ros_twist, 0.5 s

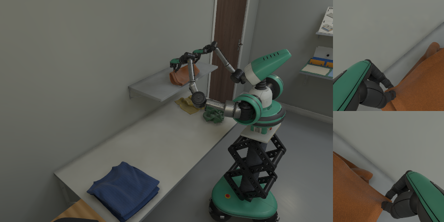R 668 -142 458, 30 3 -95, 95 10 30, 0, tips 15 38 125, 17 51 126, 7 45 63, -10 43 56, -22 42 51. L 673 118 464, 31 -4 -95, -94 12 -31, 0, tips 15 -37 125, 17 -53 126, 6 -45 62, -10 -43 56, -22 -42 50. Base. Camera -398 1482 1170, 55 -65 -53, -77 -64 -2

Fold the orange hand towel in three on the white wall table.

right_twist: {linear: {x: -0.050, y: -0.001, z: 0.123}, angular: {x: 0.07, y: -0.49, z: 0.03}}
right_gripper: {position: 0.000}
right_thumb: {thumb_x: 0.000, thumb_y: 0.000, thumb_z: 0.000}
right_index: {index_x: 0.000, index_y: 0.000, index_z: 0.000}
right_middle: {middle_x: 0.000, middle_y: 0.000, middle_z: 0.000}
right_ring: {ring_x: 0.000, ring_y: 0.000, ring_z: 0.000}
right_little: {little_x: 0.000, little_y: 0.000, little_z: 0.000}
left_twist: {linear: {x: -0.063, y: 0.000, z: 0.118}, angular: {x: -0.05, y: -0.49, z: -0.05}}
left_gripper: {position: 0.000}
left_thumb: {thumb_x: 0.000, thumb_y: 0.000, thumb_z: 0.000}
left_index: {index_x: 0.000, index_y: 0.000, index_z: 0.000}
left_middle: {middle_x: 0.000, middle_y: 0.000, middle_z: 0.000}
left_ring: {ring_x: 0.000, ring_y: 0.000, ring_z: 0.000}
left_little: {little_x: 0.000, little_y: 0.000, little_z: 0.000}
cmd_vel: {linear: {x: 0.000, y: 0.000}, angular: {z: 0.000}}
